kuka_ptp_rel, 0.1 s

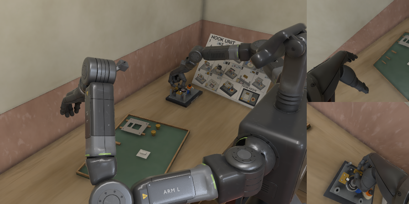R joints 99 50 -109 68 98 -47 17, 618 -354 60, -12 12 -98, 99 5 -12, 3, tips 18 34 107, 19 57 108, 6 45 63, -10 43 56, -22 41 51. L joints 88 57 -41 102 71 -105 33, 480 333 325, 0 0 -100, -100 0 0, 96, tips 15 12 123, 21 -106 124, 4 -106 125, -13 -107 122, -28 -104 102. Torso joints 288. Base. Camera -126 750 845, 53 -65 -55, -78 -63 -1

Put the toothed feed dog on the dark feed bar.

R: GRIP(4.5)
R: SET_index({index_x -0.1, index_y 1.6, index_z 0.1})
